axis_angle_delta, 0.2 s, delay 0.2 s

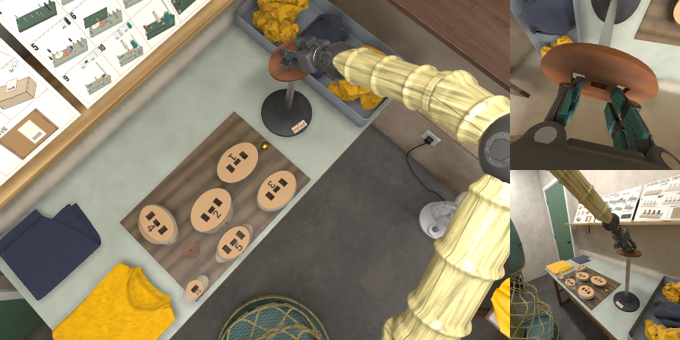R 893 -451 434, 67 14 -73, -20 98 0, 47. Base. Camera 375 -90 1452, 24 -11 -97, -43 -90 -1

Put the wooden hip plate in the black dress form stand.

position: 0.1 -0.9 -0.5; rotation: 0.15 0.07 -0.99 0.5; gripper: 3.7
base: 0.0 0.0 0.0
